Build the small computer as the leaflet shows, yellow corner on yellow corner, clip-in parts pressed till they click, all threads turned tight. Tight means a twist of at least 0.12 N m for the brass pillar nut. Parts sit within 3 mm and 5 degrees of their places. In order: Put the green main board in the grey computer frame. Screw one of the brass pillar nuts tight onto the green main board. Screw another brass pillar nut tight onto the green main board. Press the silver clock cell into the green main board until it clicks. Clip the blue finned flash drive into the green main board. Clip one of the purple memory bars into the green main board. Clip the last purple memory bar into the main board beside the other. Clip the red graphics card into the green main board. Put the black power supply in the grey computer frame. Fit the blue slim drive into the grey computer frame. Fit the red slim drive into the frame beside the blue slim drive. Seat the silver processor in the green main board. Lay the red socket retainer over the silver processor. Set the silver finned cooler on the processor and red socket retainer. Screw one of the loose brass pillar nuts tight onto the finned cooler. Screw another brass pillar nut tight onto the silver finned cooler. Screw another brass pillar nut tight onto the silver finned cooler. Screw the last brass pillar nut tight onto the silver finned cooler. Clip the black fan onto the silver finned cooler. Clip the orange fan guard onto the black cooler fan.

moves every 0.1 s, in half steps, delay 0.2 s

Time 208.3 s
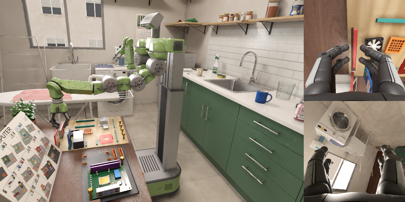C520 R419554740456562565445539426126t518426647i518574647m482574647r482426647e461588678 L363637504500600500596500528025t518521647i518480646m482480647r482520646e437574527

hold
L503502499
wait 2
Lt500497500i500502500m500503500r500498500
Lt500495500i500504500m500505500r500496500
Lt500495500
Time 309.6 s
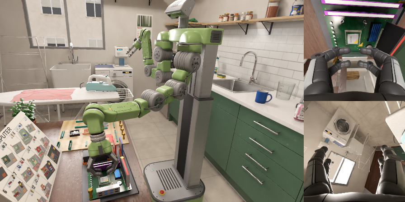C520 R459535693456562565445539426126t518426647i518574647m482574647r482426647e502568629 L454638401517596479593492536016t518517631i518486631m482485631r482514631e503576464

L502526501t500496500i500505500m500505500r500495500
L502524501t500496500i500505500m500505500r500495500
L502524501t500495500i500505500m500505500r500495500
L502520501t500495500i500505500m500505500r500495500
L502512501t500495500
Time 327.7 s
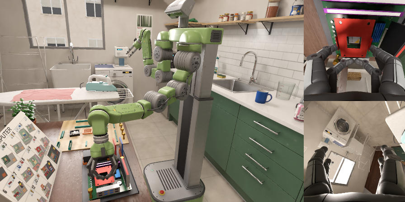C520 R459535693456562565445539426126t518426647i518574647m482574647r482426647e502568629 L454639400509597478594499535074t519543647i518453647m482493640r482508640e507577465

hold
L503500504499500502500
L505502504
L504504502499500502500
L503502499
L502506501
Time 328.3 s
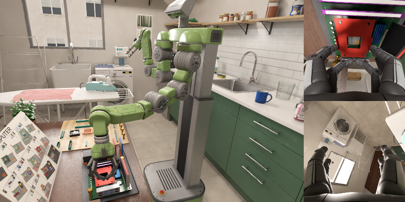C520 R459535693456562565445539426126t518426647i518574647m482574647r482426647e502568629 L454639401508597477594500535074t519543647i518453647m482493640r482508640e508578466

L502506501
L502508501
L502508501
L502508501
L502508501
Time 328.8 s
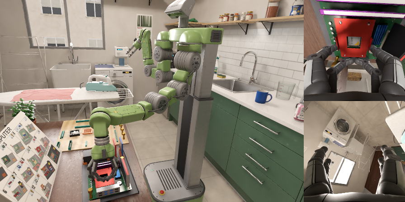C520 R459535693456562565445539426126t518426647i518574647m482574647r482426647e502568629 L454641401508597477594500535074t519543647i518453647m482493640r482508640e508579466

L502508501
L502506501
hold
hold
L500500500
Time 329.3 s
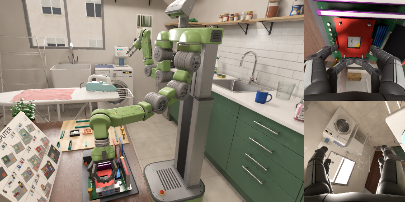C520 R459535693456562565445539426126t518426647i518574647m482574647r482426647e502568629 L454643401508597477594500535074t518543647i518453647m482493640r482508640e507579466

hold
hold
hold
L502498501500500500500
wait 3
Lt500480497i500532495
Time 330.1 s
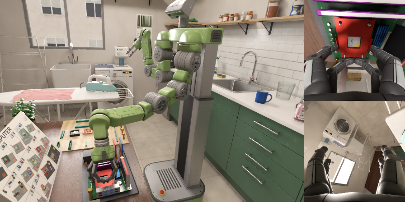C520 R459535693456562565445539426126t518426647i518574647m482574647r482426647e502568629 L454643401509597477594500535074t518543647i518453647m482493640r482508640e507579465

L502500501t500490499i500516499
L503502499499500502500t500501500i500500501
Li500499500m500499500r500501500
L504504500t500502500i500499500m500498500r500502500
Lt500502500i500499499m500497500r500503500
Lt500504500i500498500m500496501r500504501
Lt500511500i500491500m500481504r500519504
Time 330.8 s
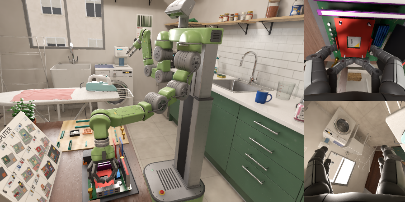C520 R459535693456562565445539426126t518426647i518574647m482574647r482426647e502568629 L454643401508597477594500535078t518544646i518451647m482492640r482509640e507579466

Lt500517500i500488500m500469506r500531506
Lt500518499i500492500m500465505r500534505
L504502502t500514499i500498500m500475503r500525503
Li500503500m500485501r500514501
Lt500501500i500504500r500507500
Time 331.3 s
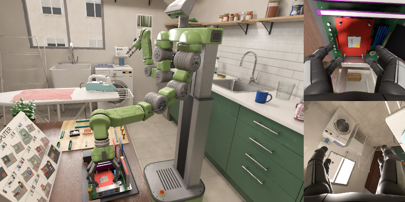C520 R459535693456562565445539426126t518426647i518574647m482574647r482426647e502568629 L455643401508597477594500535107t518563646i518440647m482456647r482544647e508580466

Lt500498500i500505500
Lt500496500i500505500
L502492501t500496500i500505500
L502486501t500496501i500504500
L502474501t500496501
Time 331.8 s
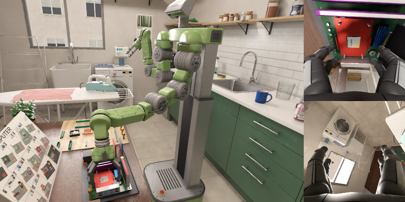C520 R459535693456562565445539426126t518426647i518574647m482574647r482426647e502568629 L455643401508597477594500535099t518562646i518447647m482450647r482550647e508580466

L503464499t500495501
L503458499t500495500
L502456501t500495500
L500466500t500495500
Lt500496500
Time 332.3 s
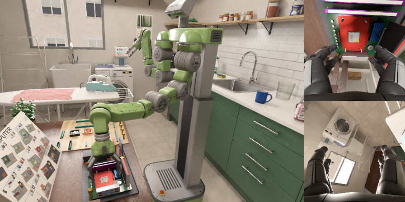C520 R459535693456562565445539426126t518426647i518574647m482574647r482426647e502568629 L455635401508597477594501535091t518555647i518449647m482450647r482550647e508578466

hold
hold
L500496504
L494486522t500496500i500505500m500504500r500496500
L484474543502502501500
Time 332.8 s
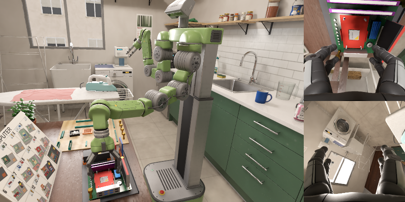C520 R459535693456562565445539426126t518426647i518574647m482574647r482426647e502568629 L454632401508597477594500535086t518551647i518449647m482450647r482550647e508576466

L471472566504502502500t500496500i500505500r500496500
L462478586t500497500i500504500m500504500r500496500
L461486599504502500500i500503500
L461488603506502501500t500498500r500497500
L460492605508502502500t500502500m500501500r500499500
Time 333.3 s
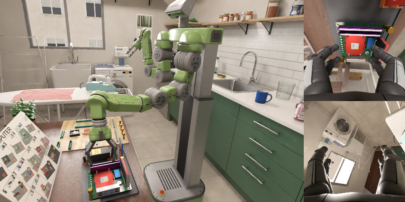C520 R459535693456562565445539426126t518426647i518574647m482574647r482426647e502568629 L447627419507597479594501533074t518546647i518455647m482455647r482545647e507575474

L463494604506502501500t500496500i500509499m500508499r500492499
L464498605506502501500t500498500i500501500m500501500r500499500
L466498606506504501500t500493499i500509499m500508499r500491499
L468500606506504501500t500501500i500496500m500497500r500503500e488496536
L469498605506502501500t500501500e488498536
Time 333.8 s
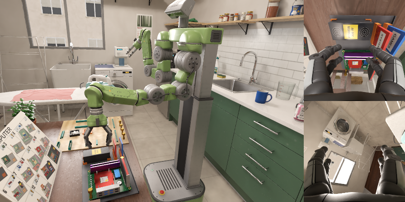C520 R459535693456562565445539426126t518426647i518574647m482574647r482426647e502568629 L437626446505598483595500531066t518542646i518460646m482460647r482540647e505573485

L471500605508502502500
L472500606508502502500
L474500607505502503500
L474498607505502503500
L477498606506504501500
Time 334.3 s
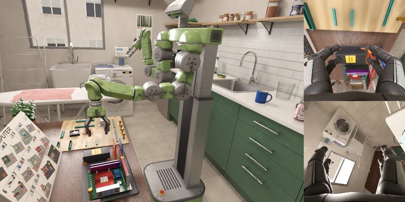C520 R459535693456562565445539426126t518426647i518574647m482574647r482426647e502568629 L428626474504599487596500529070t518543646i518457646m482457647r482543646e502571495

L479498607508504502500
L481502608
L481502608505502503500
L483502607505502503500e484496539
L487502609507504503500e484496539
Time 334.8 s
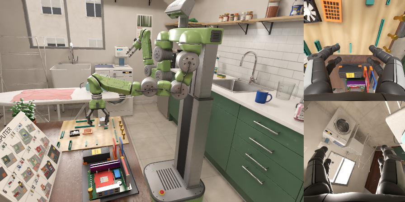C520 R459535693456562565445539426126t518426647i518574647m482574647r482426647e502568629 L422626502503600491596500527070t518543646i518457646m482457647r482543646e498568505

Re499500497 L487504609507504503500e483496541
Re502498496 L490506608508502502500e481492542
L491510609506502501500
L492512607505502503500
L494518599505502503500
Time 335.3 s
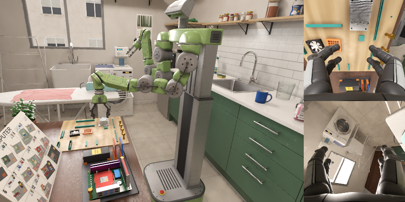C520 R459535693456562565445539426126t518426647i518574647m482574647r482426647e502568629 L419628531502600496597499525070t518543646i518457646m482457647r482543646e493566516

L496524584505502503500
L498534556
L501538527503502504500
L501526507
hold
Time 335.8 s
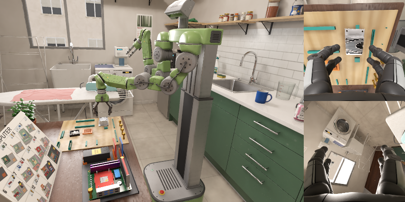C520 R459535693456562565445539426126t518426647i518574647m482574647r482426647e502568629 L417635550501600499597500523071t518543646i518457646m482457647r482543646e489566524

hold
hold
L504514497
L502532496503500499500
L503540495
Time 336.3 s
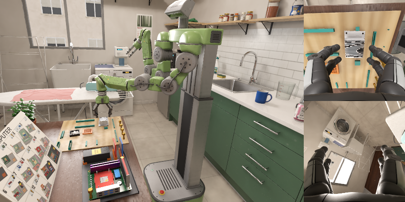C520 R459535693456562565445539426126t518426647i518574647m482574647r482426647e502568629 L417638550500600499597500523071t518543646i518457646m482457647r482543646e490568524

L502532496
L504526497
L503518499
hold
hold
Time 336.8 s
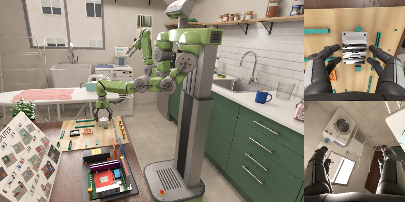C520 R459535693456562565445539426126t518426647i518574647m482574647r482426647e502568629 L417646550501600500597499523071t518543646i518457646m482457647r482543646e489570524

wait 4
L504498497
hold
hold
hold
Lt500494500i500506500m500506500r500494500
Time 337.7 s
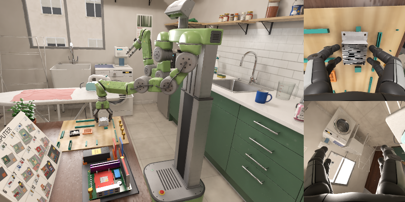C520 R459535693456562565445539426126t518426647i518574647m482574647r482426647e502568629 L417646549500600501597500523071t518543646i518457646m482457647r482543646e489571524

Lt500489500i500512500m500511500r500489500
Lt500496500i500506500m500506500r500494500
Lt500489498i500517497m500517497r500483497
Lt500481496i500527493m500527493r500472493
Lt500476494i500534490m500534490r500466490
Lm500533490
Lr500467490
hold
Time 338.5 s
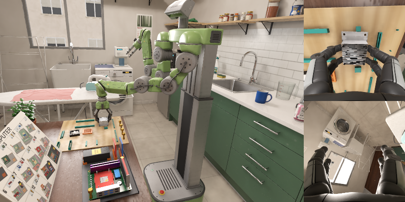C520 R459535693456562565445539426126t518426647i518574647m482574647r482426647e502568629 L417646549500600501597499523054t518535646i518465646m482465646r482535646e489571524

hold
L503482499
L503462495
L507442481
L512432459500498500500
L519432431e525494465
L524438410498498499500e529500456
L528448396498498499500
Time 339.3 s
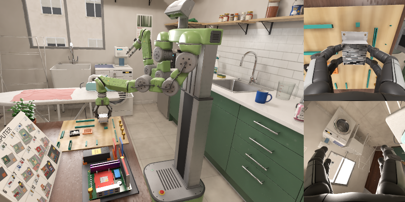C520 R459535693456562565445539426126t518426647i518574647m482574647r482426647e503568629 L418635544500600501597500524054t518535646i518465646m482465646r482535646e494569519

L528456392501496498500
L529466390
L528470387499498497500
L528474387498498499500
L529476386498496499500
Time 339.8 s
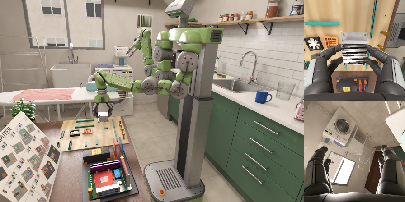C520 R459535693456562565445539426126t518426647i518574647m482574647r482426647e503568629 L425623518500600501597500525054t518535646i518465646m482465646r482535646e503569507

L531480386
L531484386e516504461
L531488386498498499500e511506461
L529490386498496499500e510502460
L529490386e508498460
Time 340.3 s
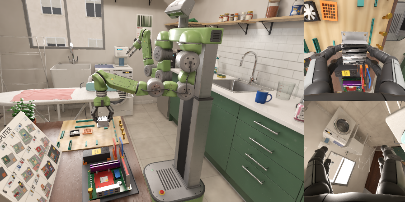C520 R459535693456562565445539426126t518426647i518574647m482574647r482426647e503568629 L432619489500600501596500527054t518535646i518465646m482465646r482535646e508569497

L531492386500496500500e504500458
L531494386
L531496386498498499500
L530498388498498499500
L530498388
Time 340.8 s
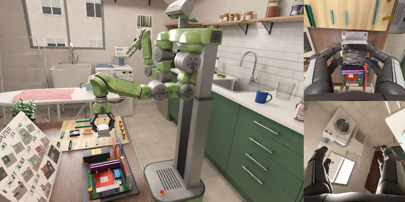C520 R459535693456562565445539426126t518426647i518574647m482574647r482426647e502568629 L439617462500600501595500530054t518535646i518465646m482465646r482535646e510569488

L530498388498496499500
L530498388
L530498388
L530498388499498502500
L527502395499496502500
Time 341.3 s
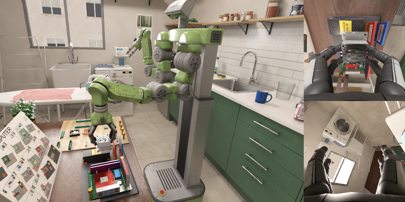C520 R459535693456562565445539426126t518426647i518574647m482574647r482426647e502568629 L447617430501600501595499532054t518535646i518465646m482465646r482535646e508567472

L523508407
L518520433497498501500
L513526458
L507518481
L502504496
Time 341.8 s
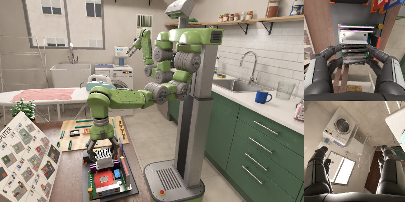C520 R459535692456562565445539426126t518426647i518574647m482574647r482426647e502568629 L452620408500600501594499534054t518535646i518465646m482465646r482535646e507565461

hold
hold
hold
hold
L501498503
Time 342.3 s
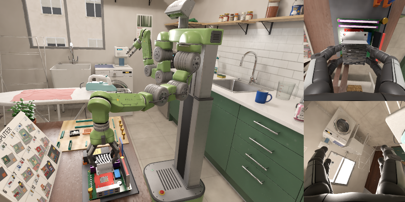C520 R459535693456562565445539426126t518426647i518574647m482574647r482426647e503568629 L453622406500600500594500534054t518535646i518465646m482465646r482535646e507567460

hold
L501498503
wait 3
L500518500
L497540501
L497554501501502498500
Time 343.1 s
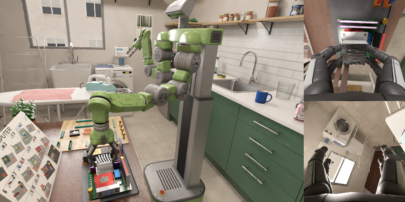C520 R459535692456562565445539426126t518426647i518574647m482574647r482426647e502568629 L452623406500600500594500534054t518535646i518465646m482465646r482535646e507567460

L500550500
L502540501
L502526501
L502510501
L504502502
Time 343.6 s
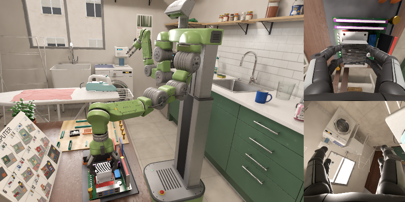C520 R459535692456562565445539426126t518426647i518574647m482574647r482426647e503568629 L452635406501600501594498533054t518535646i518465646m482465646r482535646e506572460

hold
hold
hold
L502498501501500503500
L503502499
L503504499
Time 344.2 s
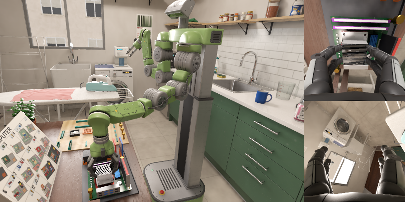C520 R459535692456562565445539426126t518426647i518574647m482574647r482426647e502568629 L452636406501600501594499534054t518535646i518465646m482465646r482535646e507572460

L502504501
L502504501
L502506501
L502506501
L502508501
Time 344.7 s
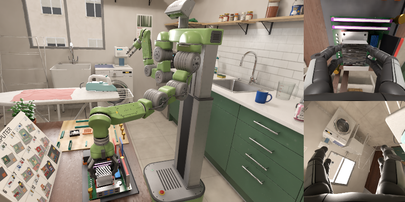C520 R459535692456562565445539426126t518426647i518574647m482574647r482426647e502568629 L452638406500600501594500533054t518535646i518465646m482465646r482535646e507573460

L501508503
L502508501
L502502501
hold
hold
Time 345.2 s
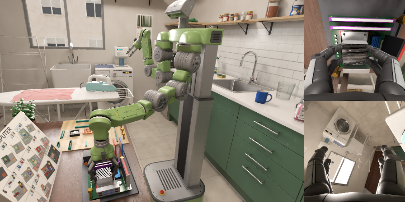C520 R459535692456562565445539426126t518426647i518574647m482574647r482426647e503568629 L452641406500600501594500534054t518535646i518465646m482465646r482535646e507574460

L502500501t500483496i500525494m500525494r500475494
Lt500494499i500509499m500509499r500491499
Lt500501500i500499500m500499500r500501500
Lt500501500i500499500m500499500r500501500
Lt500502500i500499500m500499500r500501500
Lt500502500i500498500m500498500r500502500
Lt500505500i500496500m500495500r500504500
Lt500504500i500495500m500495500r500504500
Li500497500m500497500
hold
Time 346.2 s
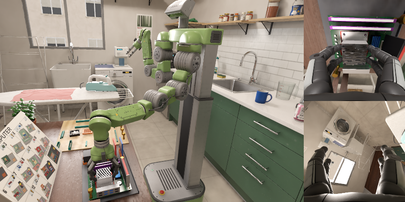C520 R459535693456562565445539426126t518426647i518574647m482574647r482426647e502568629 L452641406500600501594500534062t518539646i518462646m482462646r482539646e507574460

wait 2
L502496501
L502488501
L502480501
L502470501
L502462501
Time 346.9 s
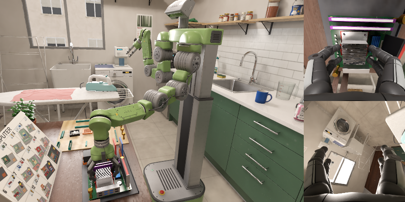C520 R459535693456562565445539426126t518426647i518574647m482574647r482426647e502568629 L452639406500600501594500533067t518542646i518459646m482459646r482541646e507573460

L502456501
L502460501
L502474501
hold
hold
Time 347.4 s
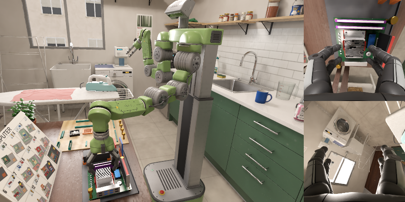C520 R459535693456562565445539426126t518426647i518574647m482574647r482426647e502568629 L452630406500600501594500534067t518542646i518459646m482459646r482541646e507570460

hold
L500482520500496500500t500494500i500506500m500506500r500494500
L499464544500494500500t500489500i500511500m500511500r500489500
L497460573499490497500t500488500i500512500m500512500r500488500
L495466595500486496500t500488500i500512500m500512500r500488500
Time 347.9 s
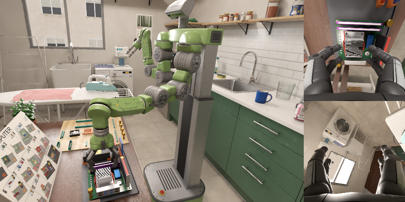C520 R459535692456562565445539426126t518426647i518574647m482574647r482426647e502568629 L452626410500600501593500536058t518537646i518463646m482463646r482537646e508569462

L494476608500484496500t500488500i500511500m500512500r500488500
L494482612500484496500t500498499i500504499m500504499r500496499
L495488615500484496500t500491497i500514496m500515496r500485496
L494492616500482496500t500497500i500503500m500503500r500497500
L495496615500482496500t500496500i500506499m500506499r500494499
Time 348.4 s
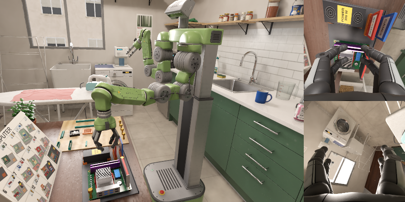C520 R459535693456562565445539426126t518426647i518574647m482574647r482426647e502568629 L450620436503600499588498548030t518524645i518477645m482478645r482522645e513568478

L495498615500482496500t500489497i500515495m500515495r500485495
L495498615500482496500t500501501i500499501m500500501r500500501
L494500616500484496500t500494498i500508498m500509497r500491497
L494500616499484497500t500507503i500491504m500490504r500510504
L495500615499482497500
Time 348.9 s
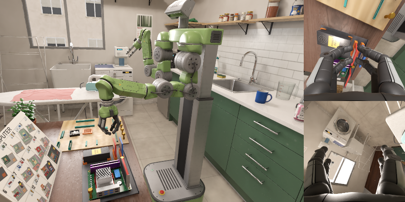C520 R459535693456562565445539426126t518426647i518574647m482574647r482426647e502568629 L448620466506600498579497561014t518516645i518486644m482487644r482513644e517566492

L495500615499482497500t500505502i500492503
L493500614499482497500
L495500615499484497500
L496500613499484497500
L496500613497482496500
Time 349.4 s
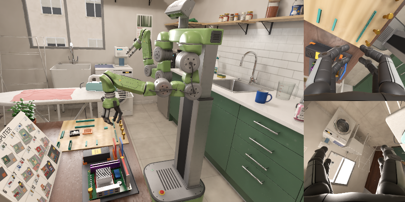C520 R459535693456562565445539426126t518426647i518574647m482574647r482426647e502568629 L446620496509600496569497572024t518520647i518480647m482480647r482520647e517568501

L494500612497482496500
L493502614499484497500
L494504612499484497500
L494508612499484497500
L494510612498484499500
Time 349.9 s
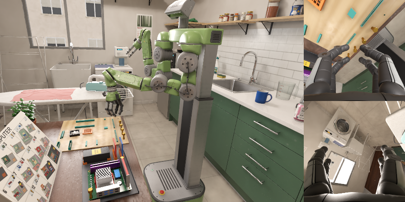C520 R459535693456562565445539426126t518426647i518574647m482574647r482426647e502568629 L444620525513599494557497582025t518520647i518480647m482480647r482520647e512564511

L495514610498482499500
L496518608498482499500
L496522599498486499500
L497528587498488499500
L498536561499490502500
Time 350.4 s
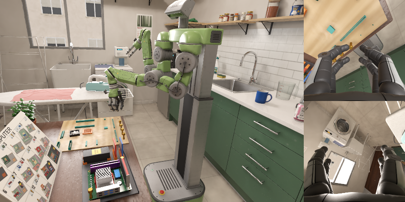C520 R459535693456562565445539426126t518426647i518574647m482574647r482426647e502568629 L443625554516598493545499589025t518520647i518480647m482480647r482520647e503560525

L499538535501494503500
L500526513
hold
hold
hold
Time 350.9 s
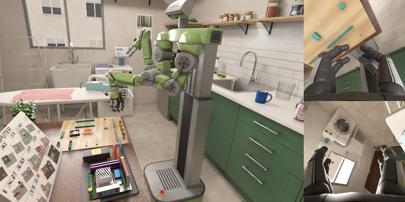C520 R459535693456562565445539426126t518426647i518574647m482574647r482426647e502568629 L442632563516598493540500591025t518520647i518480647m482480647r482520647e500562530

hold
hold
hold
L502498496
hold
hold
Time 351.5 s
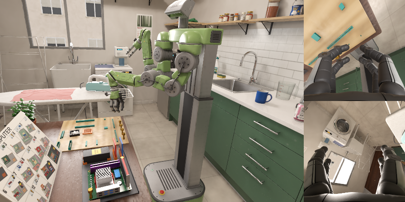C520 R459535693456562565445539426126t518426647i518574647m482574647r482426647e502568629 L442632563516599493541500591025t518520647i518480647m482480647r482520647e500562530

hold
B499504500
B498516500
B496532500
B494545500
B494550501
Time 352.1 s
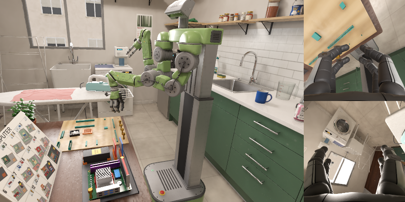C520 R460536692456562565445538426126t518426647i518574647m482574647r482426647e503568626 L443632561516598493541500591025t518520647i518480647m482480647r482520647e501562528

B494546501
B496534500
B498516500
hold
hold
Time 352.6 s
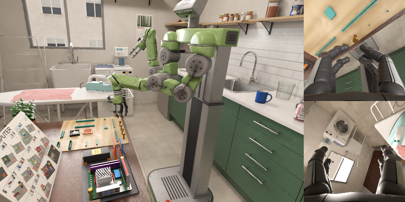C520 R470533666456561566444539427126t518426647i518574647m482574647r482426647e512568605 L453631537515599494540499591025t518520647i518480647m482480647r482520647e510562506

hold
hold
hold
hold
hold
